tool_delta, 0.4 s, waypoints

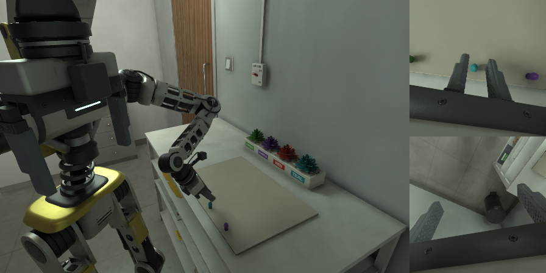R -152 133 247, 0 100 0, 38 0 92, 110. L -7 515 632, 54 81 23, 39 0 -92, 26. Base. Camera 583, -2 41 91, 100 5 0

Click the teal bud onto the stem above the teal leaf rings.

L481500528 B500500500
